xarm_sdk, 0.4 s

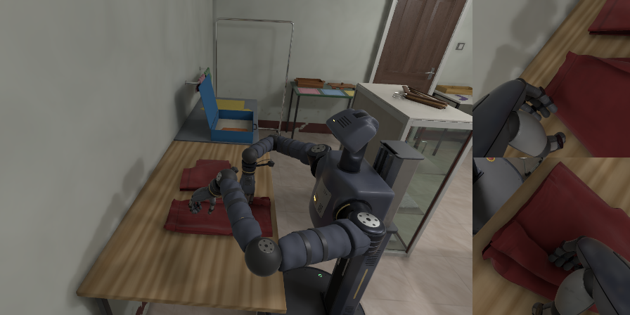R 380 -227 822, 0 -45 -89, 4 89 -45, 68, tips 15 6 124, 21 88 125, 4 88 125, -12 89 121, -28 90 109. L 575 -10 908, 0 0 -100, -91 42 0, 32, tips 15 -24 124, 21 -70 125, 4 -70 125, -12 -71 121, -27 -72 109. Base. Camera 466 778 1607, -1 -87 -50, -100 -1 4
right.set_servo_cartesian([379.7, -226.5, 822.4, -153.1, 0.7, 178.0])
right.set_gripper_position(598)
right.move_thumb(15.1, 5.7, 124.1)
right.move_index(20.9, 88.3, 125.4)
right.move_middle(4.4, 88.1, 125.3)
right.move_ring(-12.5, 88.7, 121.3)
right.move_little(-27.6, 90.3, 108.8)
left.set_servo_cartesian([575.1, -10.0, 907.9, -179.7, -0.1, -114.6])
left.set_gripper_position(279)
left.move_thumb(15.4, -23.7, 124.2)
left.move_index(21.1, -70.3, 125.1)
left.move_middle(4.4, -70.2, 125.1)
left.move_ring(-12.3, -70.5, 121.3)
left.move_little(-27.4, -72.1, 109.5)
base.move(0.0, 0.0, 0.0)

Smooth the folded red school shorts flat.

right.set_servo_cartesian([379.4, -242.2, 822.3, -153.0, 0.7, 178.0])
right.set_gripper_position(597)
right.move_thumb(15.2, 5.8, 124.1)
right.move_index(20.6, 88.5, 124.7)
right.move_middle(4.4, 88.1, 125.4)
right.move_little(-27.5, 90.5, 109.1)
left.set_servo_cartesian([575.1, -10.0, 907.8, -179.7, -0.1, -114.6])
left.set_gripper_position(278)
left.move_thumb(15.4, -22.9, 124.3)
left.move_index(20.8, -70.5, 125.0)
left.move_middle(4.3, -70.8, 125.1)
left.move_little(-27.8, -71.8, 109.4)
base.move(-0.1, 0.0, 0.0)
